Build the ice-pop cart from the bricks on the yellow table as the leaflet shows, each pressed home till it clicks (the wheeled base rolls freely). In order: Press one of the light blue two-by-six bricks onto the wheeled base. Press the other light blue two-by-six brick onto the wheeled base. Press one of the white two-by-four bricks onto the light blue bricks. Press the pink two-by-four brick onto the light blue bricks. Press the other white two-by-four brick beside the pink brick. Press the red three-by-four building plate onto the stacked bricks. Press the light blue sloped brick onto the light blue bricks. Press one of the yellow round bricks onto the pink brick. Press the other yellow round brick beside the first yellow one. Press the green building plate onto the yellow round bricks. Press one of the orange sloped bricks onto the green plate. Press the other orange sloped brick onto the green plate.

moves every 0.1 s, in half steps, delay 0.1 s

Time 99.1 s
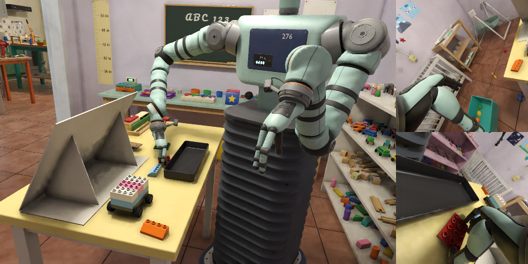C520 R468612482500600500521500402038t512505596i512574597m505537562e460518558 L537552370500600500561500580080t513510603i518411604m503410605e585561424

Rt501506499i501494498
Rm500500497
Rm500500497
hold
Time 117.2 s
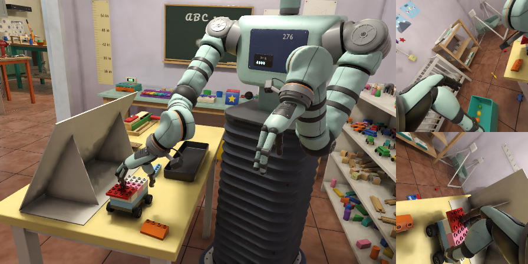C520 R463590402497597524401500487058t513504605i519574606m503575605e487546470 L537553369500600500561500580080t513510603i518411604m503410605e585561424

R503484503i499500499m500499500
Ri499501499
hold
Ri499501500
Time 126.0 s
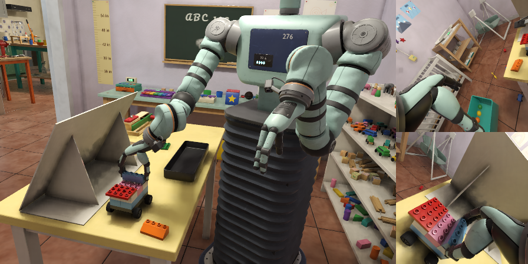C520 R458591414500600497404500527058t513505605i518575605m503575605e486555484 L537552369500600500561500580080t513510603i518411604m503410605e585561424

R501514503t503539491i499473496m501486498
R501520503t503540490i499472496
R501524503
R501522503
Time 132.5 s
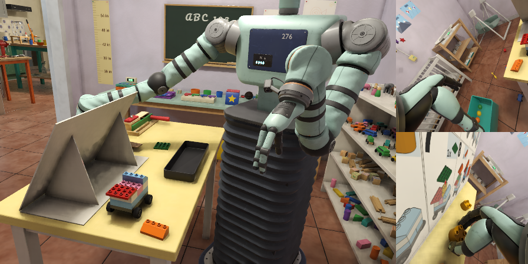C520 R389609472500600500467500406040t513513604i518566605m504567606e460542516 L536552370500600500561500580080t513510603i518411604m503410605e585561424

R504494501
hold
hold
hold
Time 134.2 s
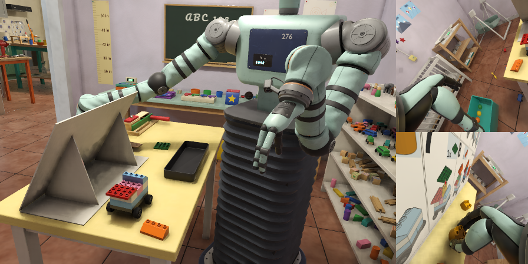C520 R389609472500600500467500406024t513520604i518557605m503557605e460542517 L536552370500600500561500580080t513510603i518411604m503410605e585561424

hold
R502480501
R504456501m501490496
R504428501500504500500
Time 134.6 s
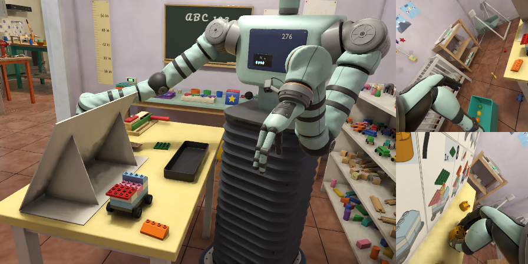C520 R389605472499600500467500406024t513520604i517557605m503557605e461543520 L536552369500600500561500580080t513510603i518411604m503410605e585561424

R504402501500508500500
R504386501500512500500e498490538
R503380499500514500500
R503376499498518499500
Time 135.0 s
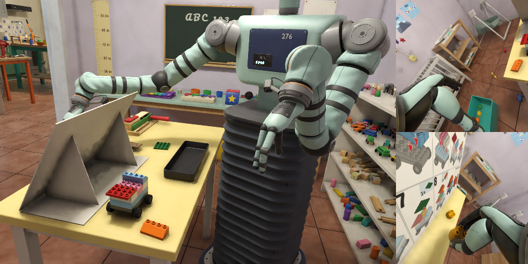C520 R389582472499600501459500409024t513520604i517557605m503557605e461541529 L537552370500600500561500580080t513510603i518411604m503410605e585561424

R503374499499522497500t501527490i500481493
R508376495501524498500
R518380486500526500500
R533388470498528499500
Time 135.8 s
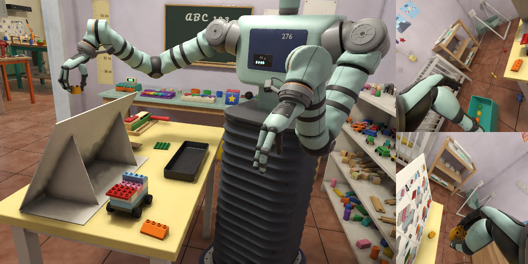C520 R404539457499600501425500433024t512520604i517557605m503557605e452527531 L537552370500600500560500580080t513510603i518411604m503410605e585561424

R585480417498532499500e487494439
R586484415498532499500e490496426
R588488416498532499500e493494412
R588490416498532499500e496494402
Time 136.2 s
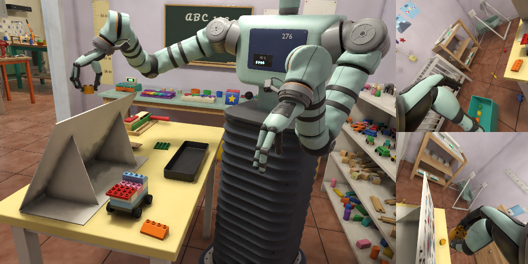C520 R423536438499600501411500454024t512520604i517557605m503557605e450526515 L536552370500600500560500580080t513510603i518411604m503410605e585561424

R588488416499532497500e504488394
R588492416499530497500e500466397
R588498416498530499500e494430408
R581520422500530500500e498422416
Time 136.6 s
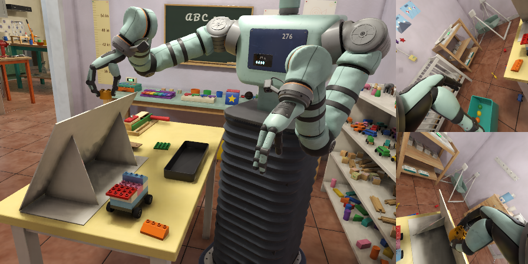C520 R442536419500600501403500476024t512520604i517557605m503557605e449518493 L537552369500600500560500580080t513510603i518411604m503410605e585561424

R573546432498528499500e517454417
R559574445498526499500
R539596464498524499500
R522608483498520499500
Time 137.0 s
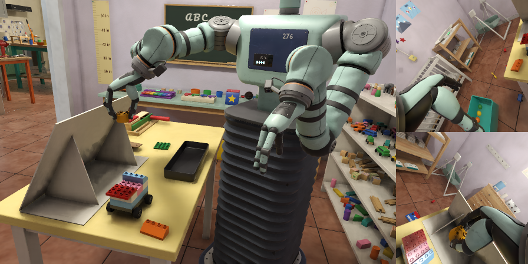C520 R454552407499600501400499496024t512520604i517557605m503557605e455515478 L537552369500600500561500580080t513510603i518411604m503410605e585561424

R510614495499518497500
R504606501499514497500
R503590503496510499500
R500572504497508501500
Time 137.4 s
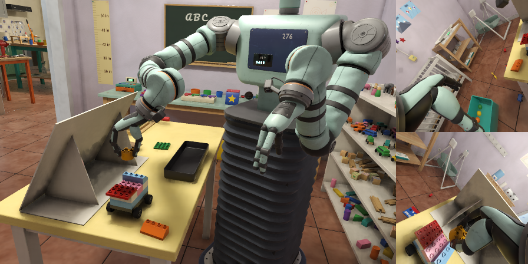C520 R456575406500600501400500507024t512520604i517557605m503557605e462526476 L537552369500600500561500580080t513510603i518411604m503410605e585561424

R500554504
R503534503
R501514503498500499500
hold
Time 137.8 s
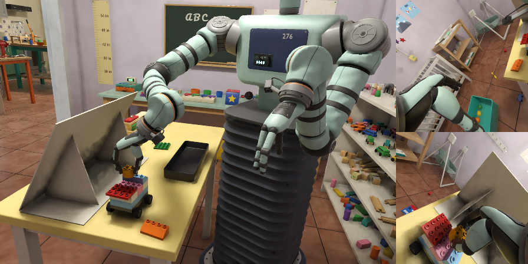C520 R456584406500600501400499509024t512520604i517557605m503557605e464530476 L537552369500600500561500580080t513510603i518411604m503410605e585561424

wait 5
R501498503
hold
hold
hold
R501496503501498498500
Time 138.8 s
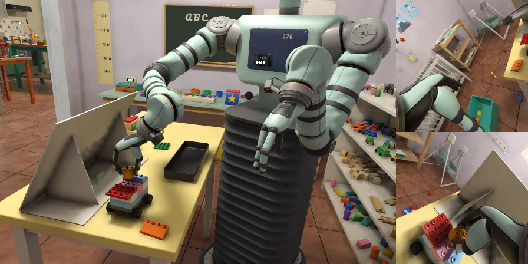C520 R455584406500600500400500509024t512520604i517557605m503557605e464530477 L537552369500600500561500580080t513510603i518411604m503410605e585561424

R503498503501496496500
R503506503499496497500
R501514503
R501516503
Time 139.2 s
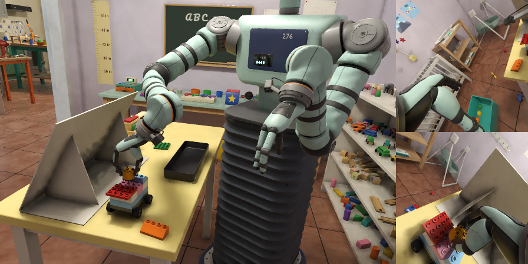C520 R456586406501600500400501507024t512520604i517557605m503557605e464531478 L537552369500600500561500580080t513510603i518411604m503410605e585561424

R503514503
R501512503
R501508503
hold
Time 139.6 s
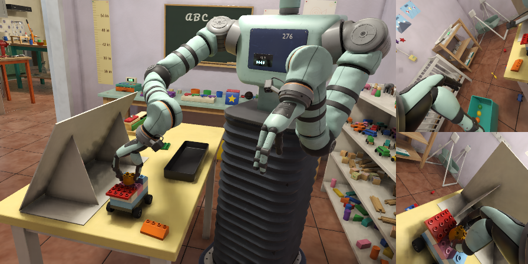C520 R456589406501600500400501507024t512520604i517557605m503557605e465532478 L537552369500600500561500580080t513510603i518411604m503410605e585561424

hold
hold
R504496501499504502500
R506498502500508506500
R504500501
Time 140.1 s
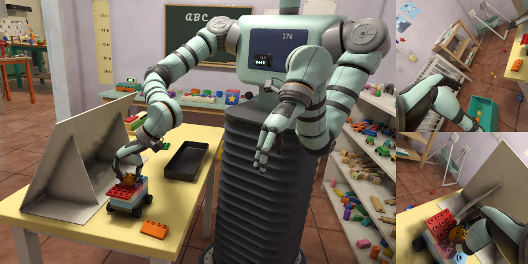C520 R456589407500600500400500509024t512520604i517557605m503557605e465532477 L537552369500600500561500580080t513510603i518411604m503410605e585561424

R502504501
R501504503
R501502503
R501502503
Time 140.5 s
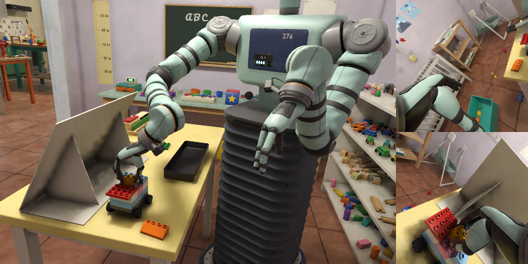C520 R456591407499600500401499510024t512520604i517557605m503557605e466533477 L537552369500600500561500580080t513510603i518411604m503410605e585561424

R502504501
hold
hold
R501506503t503531488i500479492m501489496
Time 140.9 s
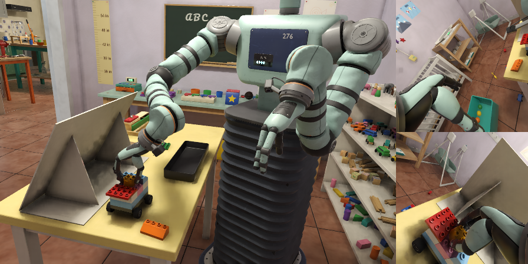C520 R456591407499600500401499510024t512520604i517557605m503557605e466533476 L537552370500600500561500580080t513510603i518411604m503410605e585561424

R501510503t503534486i500477491m501487495
R501512503t503534485
R501512503
R501514503t504534485
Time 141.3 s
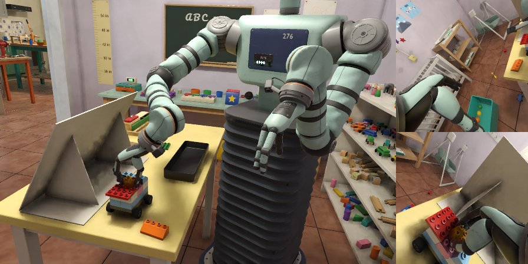C520 R456592406498600500401498510023t512521604i520556605m503557605e467533476 L537552370500600500561500580080t513510603i518411604m503410605e585561424

R501516503
hold
hold
R501506503t503528489i497482493m501490496
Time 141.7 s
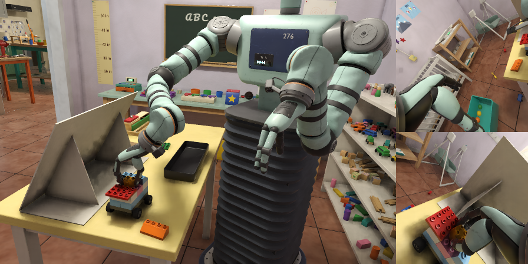C520 R456592406498600500401498510023t512521604i521556605m503557605e467533476 L537552370500600500561500580080t513510603i518411604m503410605e585561424

R502500505t501511497i498493498m500496499
R501498503t500499500i500501500m500501500
Rt500499500
Rt500499500i501502500m500502500
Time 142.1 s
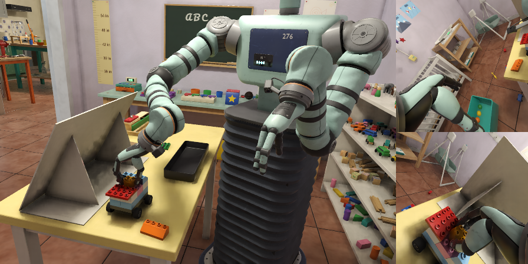C520 R456592406499600500401499510026t512519604i520557605m503558605e466533476 L536552369500600500561500580080t513510603i518411604m503410605e585561424

R503494503t500499500i501502500m500502500
R503472503t500495500i500505500m500505500
R500442500500498500500t500491500i499510500m500509500
R496414494500494500500t500493500i498509500e477466500
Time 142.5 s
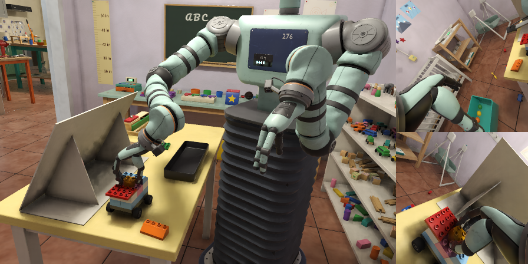C520 R456588407499600500400499510032t512516604i521561605m503562605e465532477 L537552369500600500561500580080t513510603i518411604m503410605e585561424

R492396488500488500500t500496500i497505500m500505500
R483390478500484500500
R475390469500480500500
R471392463503476499500
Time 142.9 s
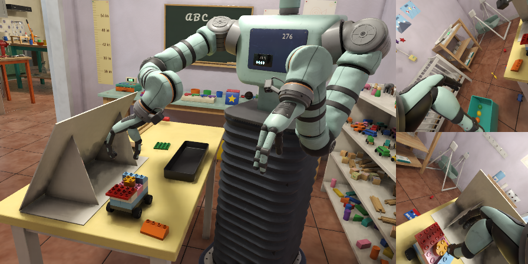C520 R453565402499600499400499500045t512510604i518567605m503568605e459521476 L537552370500600500561500580080t513510603i518411604m503410605e585561424

R466394459501472498500
R461398455500470500500
R454402459499468502500
R438414477499466502500
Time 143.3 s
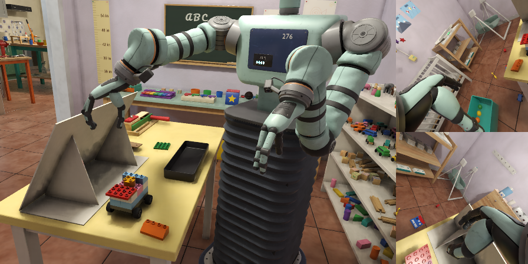C520 R444543393500600500402500478045t512510604i518567605m503568605e457509472 L537552369500600500561500580080t513510603i518411604m503410605e585561424

R423430501500466500500
R416464534498464499500
R416500562497464501500
R423526580499464502500
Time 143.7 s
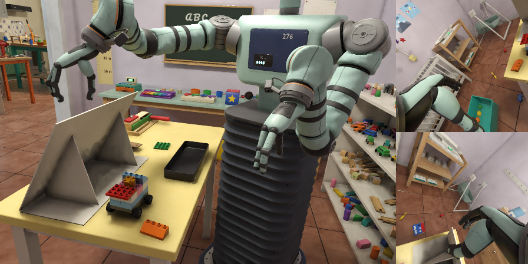C520 R427532395500600500412500453045t512510604i518567605m503568605e450505483 L537552369500600500561500580080t513510603i518411604m503410605e585561424

R431540585500464500500
R438544585501464498500
R438544584500466500500
R438544585500468500500
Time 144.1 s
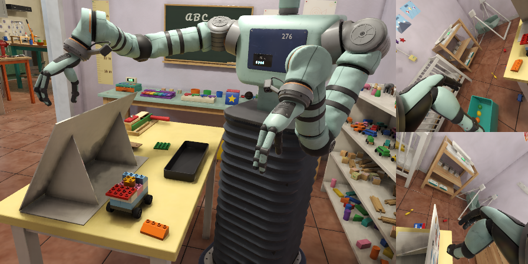C520 R411541414500600500428500430045t512510604i518567605m503568605e445510504 L536552370500600500561500580080t513510603i518411604m503410605e585561424

R439546586500468500500
R440548584500470500500
R439550582500472500500
R444556575502476501500
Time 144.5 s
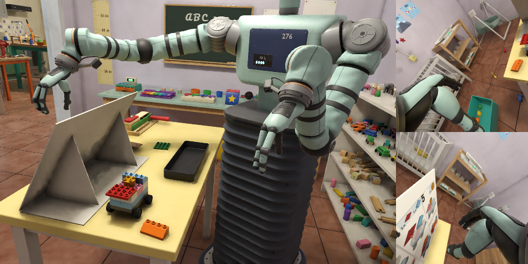C520 R397552432500600500447500415045t512510604i518567605m503568605e445513517 L536552370500600500561500580080t513510603i518411604m503410605e585561424

R453564568502480501500
R466564551501484503500
R476558534499490502500
R488548521500494500500
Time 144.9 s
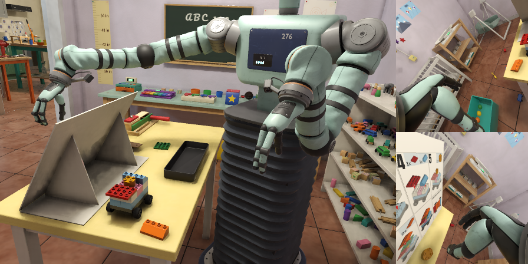C520 R387567445500600500459500409045t512510604i518567605m503568605e447519518 L536552370500600500561500580080t513510603i518411604m503410605e585561424

R498536510502496501500
R501518503
hold
hold
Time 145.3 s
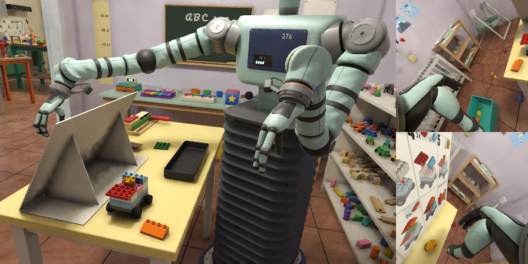C520 R385574447500600500461500408045t512510604i518567605m503568605e448521516 L536552370500600500561500580080t513510603i518411604m503410605e585561424

hold
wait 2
R504494500
hold
hold
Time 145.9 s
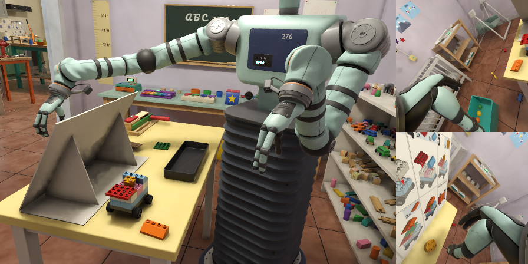C520 R385574447500600501461501408045t512510604i518567605m503568605e448521516 L536552370500600500561500580080t513510603i518411604m503410605e585561424

hold
Re496488500
R504496500e490474503
Re489468500
Re490466498
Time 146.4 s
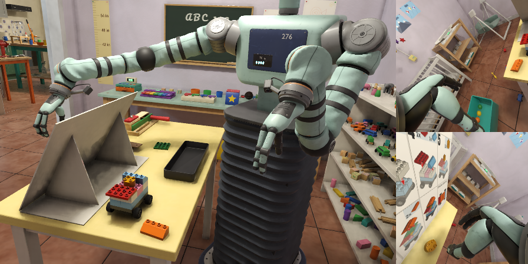C520 R385574447500600501461501408045t512510604i518567605m503568605e446517517 L536552370500600500561500580080t513510603i518411604m503410605e585561424

Re491466496
Re491468495
Re493470491
hold
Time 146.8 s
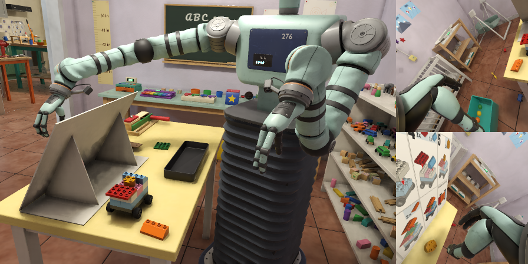C520 R385574447500600501461500408045t512510604i518567605m503568605e444509517 L537552370500600500561500580080t513510603i518411604m503410605e585561424

hold
hold
hold
R502500501 L502502501e506506489
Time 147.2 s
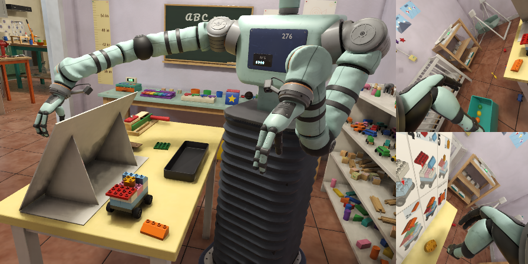C520 R385574447500600501461501408045t512510604i518567605m503568605e444508517 L536552370500600500561500580080t513510603i518411604m503410605e585561424

R502514501e501532498 L502516501e521520472
R504532500e501558503 L503532499e531536458
R504544500e500570504 L503544499502500501500e535544453
R502552501e500572500 L503552499e543546450
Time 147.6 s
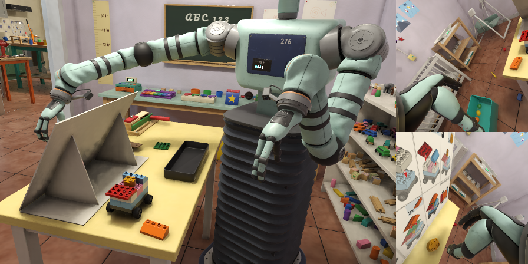C520 R386581447500600501461501408045t512510604i518567605m503568605e444519518 L536560370501600500560499580080t513510603i518411604m503410605e592568416

R502548501500500500500e497564501 L503548499e534542455
R504538501e497556503 L504540501e521540463
R504532501e496552505 L504534501e516538463
R504532501e494552504 L502534501e515536461
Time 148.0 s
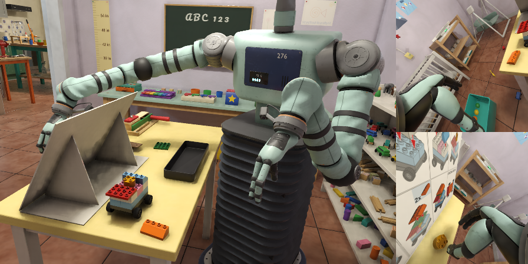C520 R386592447500600501461501408045t512510604i518567605m503568605e443532519 L536570370501600501560499580080t513510603i518411604m503410605e599578408

R502532501e494552504 L502532501500500500500e505540470
R502522501e493548506 L504524501e496538471
R502504501e495536509 Le493528474
L504496501499500502500
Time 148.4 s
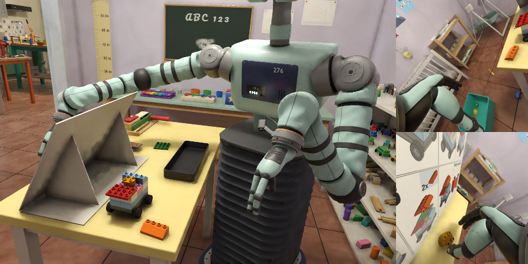C520 R385598447500600501461501408045t512510604i518567605m503568605e442542522 L536576369501600500560499580080t513510603i518411604m503410605e599586401

R504492501499500502500
hold
hold
hold
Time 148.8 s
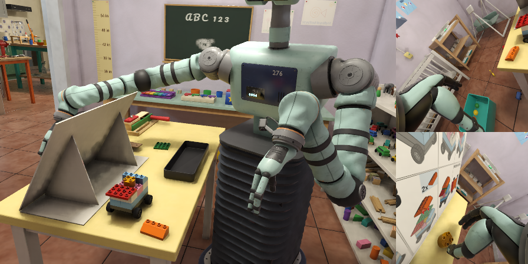C520 R386597447499600500461500408045t512510604i518567605m503568605e442542522 L537575370500600500560500580080t513510603i518411604m503410605e599586401

Re498494495
Re493478495
Re489468494
Re490468492
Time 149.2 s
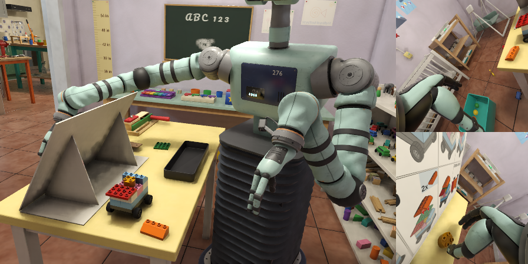C520 R386597447499600501461500408045t512510604i518567605m503568605e441537522 L537575370500600500560500580080t513510603i518411604m503410605e599586401

Re491470490
Re493476491
hold
hold
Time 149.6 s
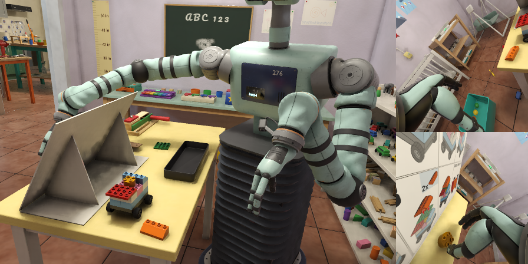C520 R386597447499600501461500408045t512510604i518567605m503568605e440532521 L537576370500600500560500580080t513510603i518411604m503410605e599586401

R502498501t500501500
R502506501m501499500
R502514501498500499500
R502526501
